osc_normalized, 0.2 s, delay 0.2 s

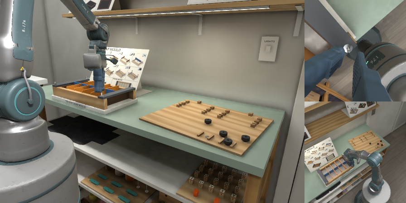R 390 -46 115, -21 -7 -97, -92 -32 22, 21. Base. Camera -398 -600 359, 89 34 -30, 35 -93 1

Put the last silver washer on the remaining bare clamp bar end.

[-0.015, -0.225, -0.002, -0.012, -0.022, -0.613, 0.54, 0.000, 0.000, 0.000]
